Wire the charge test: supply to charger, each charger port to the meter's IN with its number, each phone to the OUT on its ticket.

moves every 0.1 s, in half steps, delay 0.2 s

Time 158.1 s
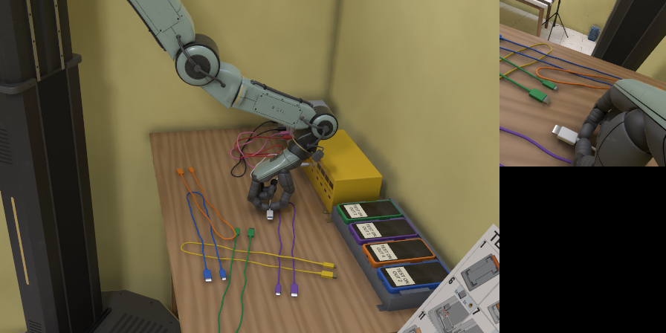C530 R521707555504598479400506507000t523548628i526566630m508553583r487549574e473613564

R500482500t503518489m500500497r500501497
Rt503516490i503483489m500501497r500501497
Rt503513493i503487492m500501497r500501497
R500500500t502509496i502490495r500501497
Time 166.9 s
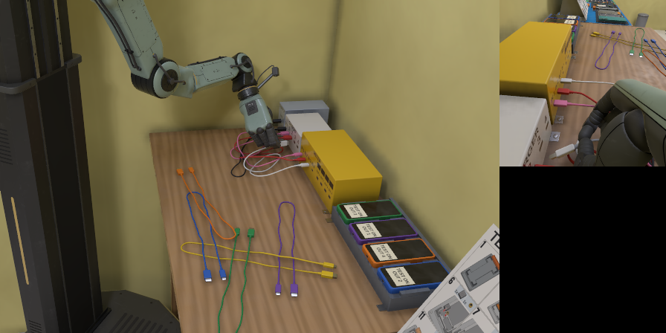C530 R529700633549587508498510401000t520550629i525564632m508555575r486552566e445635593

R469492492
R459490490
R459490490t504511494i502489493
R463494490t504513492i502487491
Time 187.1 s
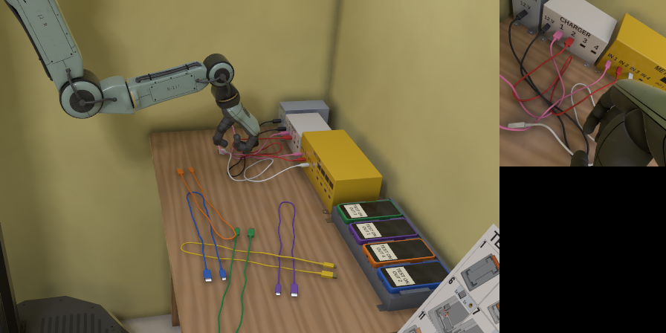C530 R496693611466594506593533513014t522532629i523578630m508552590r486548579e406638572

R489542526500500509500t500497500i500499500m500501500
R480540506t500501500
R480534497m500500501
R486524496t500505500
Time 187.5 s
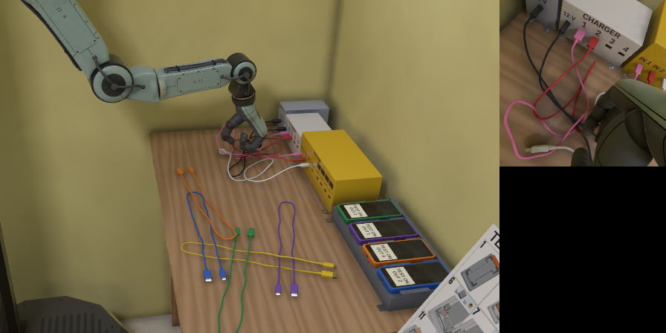C530 R496701622452587504587548512011t522533629i524575630m508553589r486548579e418633579

R493514499t500504498i501495498m500500499r500500499
R497506499t500499500i500499500m501500500r500500501
Rt500499500i500499500m501500500
Rt500500501i500502501m500500501r500500501
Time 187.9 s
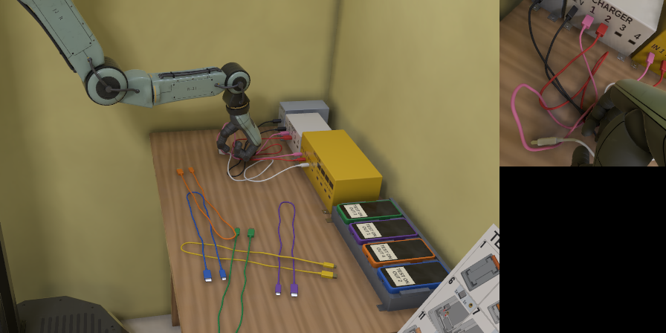C530 R494705622452588504587547512006t522538628i524574630m508552589r486548579e416634578

Rt500499500i500500501
Rt500503500i500496500
Rt500505500i501495500
Rt500504500i501494500
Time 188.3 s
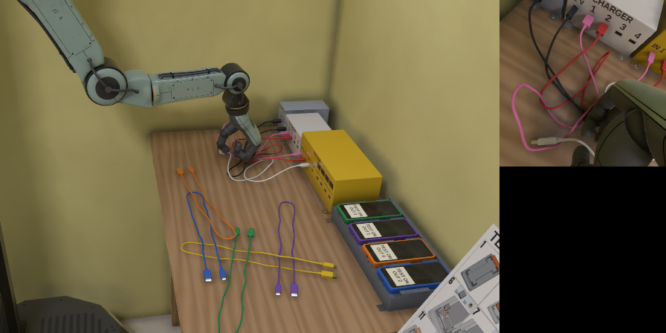C530 R494705622452588504588547512006t522537629i524573631m508552590r486548580e416634578

Rt500504500i501495500
Rt500503500i500495500
Rt500503500i500495500
Rt500504500i501495499
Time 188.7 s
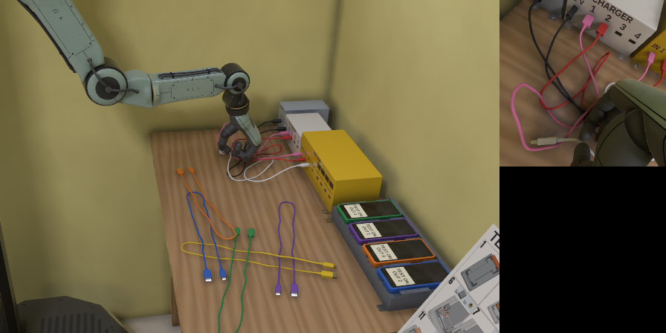C530 R494705622452588504588547512000t522543629i525566631m508552590r486548580e416634578

Rt500504500i501495499
R500496500t500504500
R501486502t500505500i500497499
R502474504500502496500t500506499
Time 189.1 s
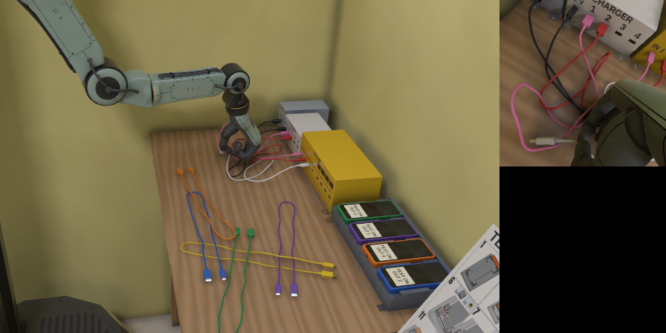C530 R494705622452588504588547512000t522546629i526562631m508552590r486548580e416634578

R502466504501502493500t500502498i500498498
R501458502500500487500t501507495i502492494m500500498r500500498
R499450503500502479500t502513492i503487491m500499496r500500496
R485458501501506472500t502516491i503484490
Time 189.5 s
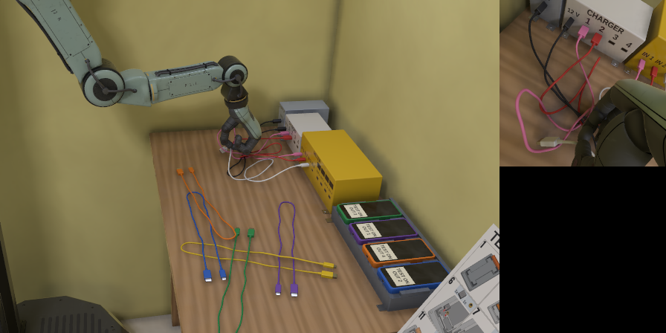C530 R495698622458591505591541511000t522547629i525562631m508553589r486548580e412635578

R468472499499508464500m500500496r500500496
R456484498498510462500m500500496r500500497
R450494499497512463500t502516490i503485489m500500496r500500497
R447502498497512463500m500500496r500501497
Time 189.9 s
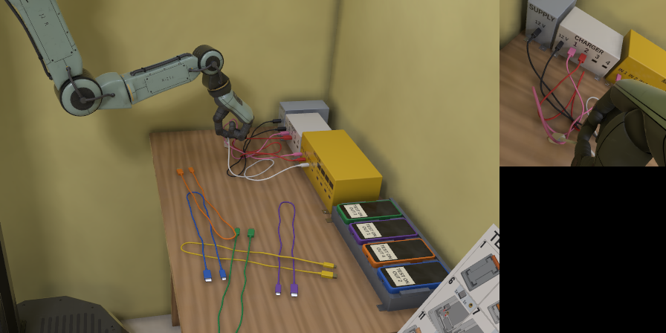C530 R490691622483598506598517506000t522547630i526561632m508552584r486549575e395641572

R447506498497512465500m500500496r500501497
R450512499496514466500m500500496r500501497
R452518498493514465500m500500497r500501497
R455526501493512465500m500501497r500501497
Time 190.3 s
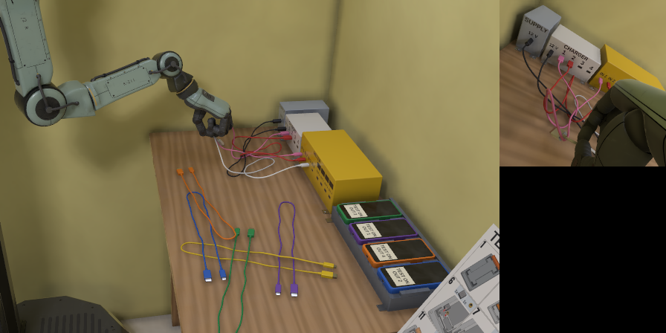C530 R480692622510599503599490495000t522547630i525561632m508552579r486550571e377644563

R458532502495510469500r500501498
R467536502495508473500m500502499r500501498
R479538502496506480500r500501499
R488536502498504488500
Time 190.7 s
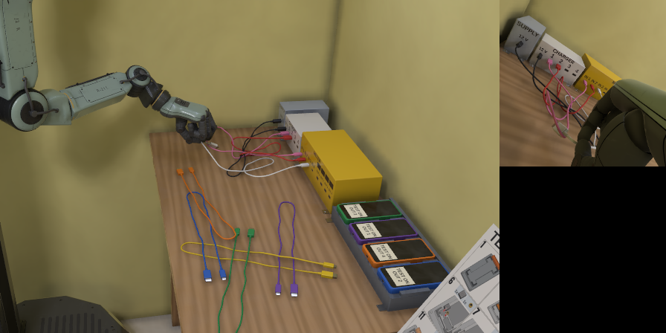C530 R472698622534594496593466488000t522547630i525561632m508553576r486551568e371643556

R494530501499502494500
R497524499
R499518498499500498500
R499510498t502513492i503488491m500499501r500500501
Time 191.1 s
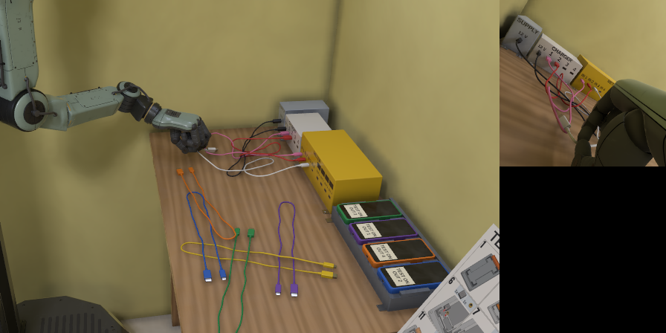C530 R470705622540591494590459487000t522547630i525561632m508554576r486552567e372643556

Rt501502496i501501496m500498504r500498506
Rt500490499i498514499m500500507r500500508
Rt500486500i498517499m500499511r500498510
Ri498516501m500499509r500498507
